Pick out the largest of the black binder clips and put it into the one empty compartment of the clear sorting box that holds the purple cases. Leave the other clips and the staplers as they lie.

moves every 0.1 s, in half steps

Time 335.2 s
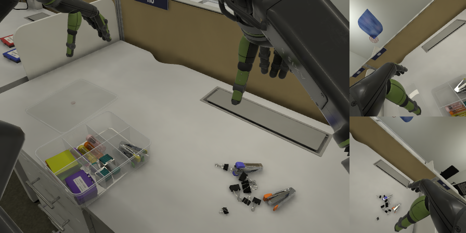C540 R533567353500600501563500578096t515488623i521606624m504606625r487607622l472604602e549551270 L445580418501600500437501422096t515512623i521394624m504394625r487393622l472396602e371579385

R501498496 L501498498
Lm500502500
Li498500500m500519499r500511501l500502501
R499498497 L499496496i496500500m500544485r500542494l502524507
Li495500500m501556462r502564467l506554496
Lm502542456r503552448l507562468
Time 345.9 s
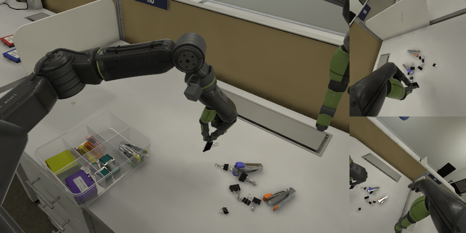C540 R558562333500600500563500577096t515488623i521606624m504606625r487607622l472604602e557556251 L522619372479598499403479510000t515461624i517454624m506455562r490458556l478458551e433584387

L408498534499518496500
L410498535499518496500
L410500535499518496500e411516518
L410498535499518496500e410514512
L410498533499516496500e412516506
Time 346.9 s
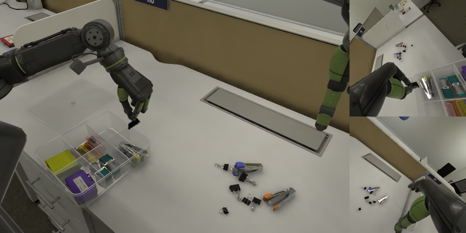C540 R558562333500600500563500577096t515488623i521606624m504606625r487607622l472604602e557556252 L473619392491600504410490542000t515460624i517453624m506455562r490457556l478458551e385593392

L412500533499516496500
L422504528499512496500
L433510525501508498500
L448514519500504500500
L464514514
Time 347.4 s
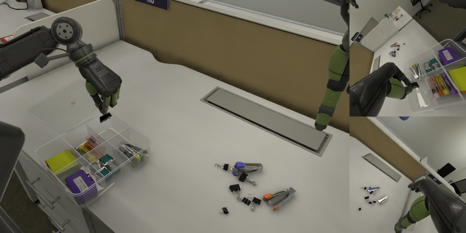C540 R558562333500600500563500577096t515488623i521606624m504606625r487607622l472604602e557557252 L451622401496600505415494552000t515460624i517453624m506455562r490457556l478458551e370596386

L482508505t503490496i502508497
L494500500
hold
hold
hold
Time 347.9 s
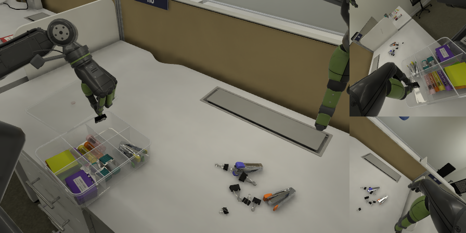C540 R558562333500600500563500577096t515488623i521606624m504606625r487607622l472604602e557557252 L449623402496600504415494552000t516460624i519453624m506455562r490457556l478458551e368596386

hold
L501498496
L504498495
hold
hold
hold
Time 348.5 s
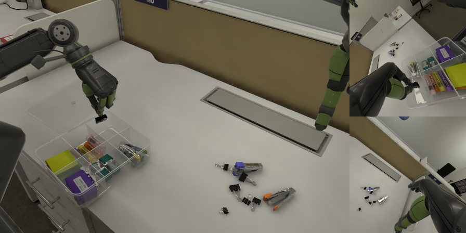C540 R558562333500600500563500577096t515488623i521606624m504606625r487607622l472604602e557557252 L449623402496600504415494552000t516460624i519453624m506455562r490457556l478458551e368596386

L494512500
L491530501
L492542500
L496548499
L498548499e491506495
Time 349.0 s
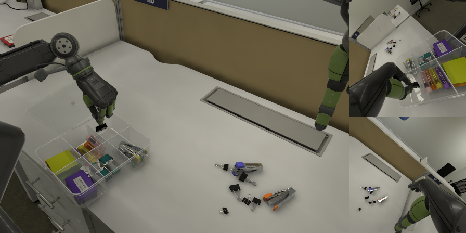C540 R558562333500600500563500577096t515488623i521606624m504606625r487607622l472604602e557557252 L448633402496600504415494552000t516460624i519453624m506455562r490457556l478458551e366599384

L499544497e493504496
L499534497
L499530497t503489496
L501522498
L501514498
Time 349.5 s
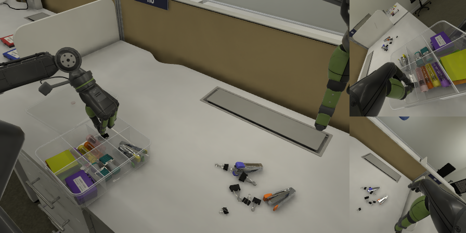C540 R558562333500600500563500577096t515488623i521606624m504606625r487607622l472604602e557556252 L448642402496600504415494552000t516460624i519453624m506455562r490457556l478458551e364600384

L501508498
hold
hold
hold
Lt502495498i500505498
Lt499500500i500499500
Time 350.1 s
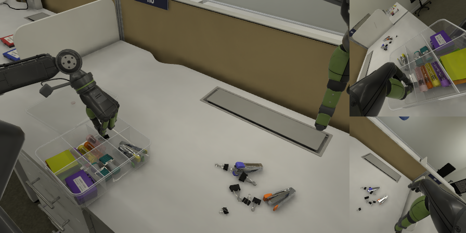C540 R558562333500600500563500577096t515488623i521606624m504606625r487607622l472604602e557556252 L448643402496600504415494552000t516461624i519453624m506455562r490457556l478458551e364601384

Lt500502500i500498501
Lt500503500i500495502
Lt500509500i499485502m500501503r500501502l500501501
Lt500511500i497481501m500501507r500501504l501503503
Lt499506500i497489500m500501509l500501504
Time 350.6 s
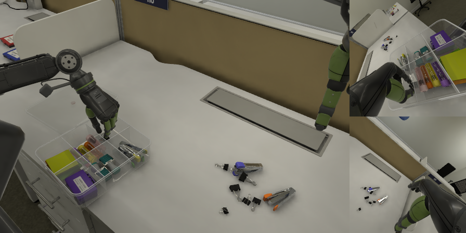C540 R558562333500600500563500577096t515488623i521606624m504606625r487607622l472604602e557556252 L448643402496600504415494552006t516469624i518442626m506456565r490458558l478459552e364601384

Lt499499500r500501506l501501503
L499490497m500500502l501501506
L499480497m500500502r500501505
L499464497m500500502r500501503
L501452498r500500502
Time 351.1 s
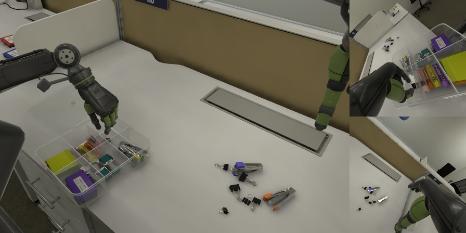C540 R558562333500600500563500577096t515488623i521606624m504606625r487607622l472604602e557556252 L448639402496600504415494552007t515469624i516437626m506457572r490460565l479461559e364600384

L501438498m500500502r500500501
L501424498
L501416498
Re499500502 L501418498e516474509
L501426498
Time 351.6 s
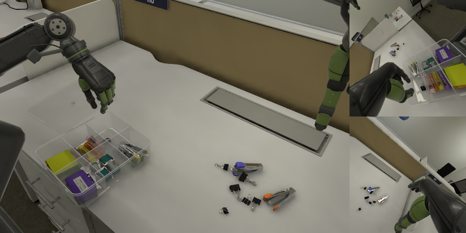C540 R558562333500600500563500577096t515488623i521606624m504606625r487607622l472604602e557556252 L448617402496600504415494552007t515469624i516437626m506457574r490460566l479461559e368595386

L501440498
L499458497
hold
hold
hold
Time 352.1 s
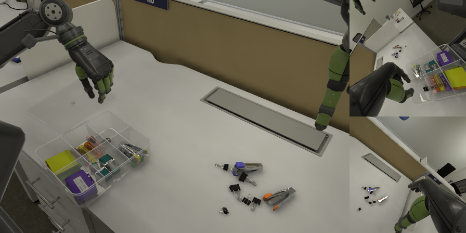C540 R558562333500600500563500577096t515488623i521606624m504606625r487607622l472604602e557556252 L448611402496600504415494552007t515469624i516437626m506457574r490460566l479461559e370592387

L501498498
hold
hold
hold
hold
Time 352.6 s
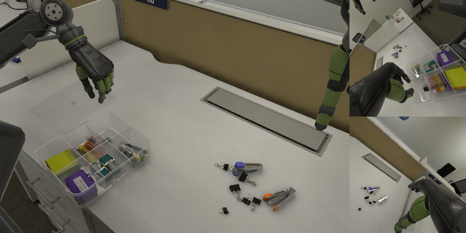C540 R558562333500600500563500577096t515488623i521606624m504606625r487607622l472604602e557556252 L448611402496600504415494552007t515469624i516437626m506457574r490460566l479461559e370592387

hold
hold
hold
hold
hold
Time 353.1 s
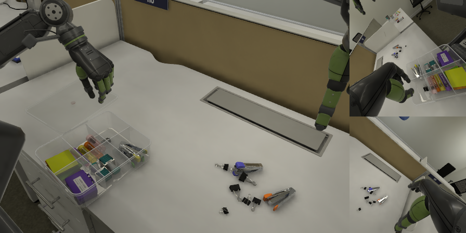C540 R558562333500600500563500577096t515488623i521606624m504606625r487607622l472604602e557556252 L448611402496600504415494552007t515469624i516437626m506457574r490460566l479461559e370592387

done
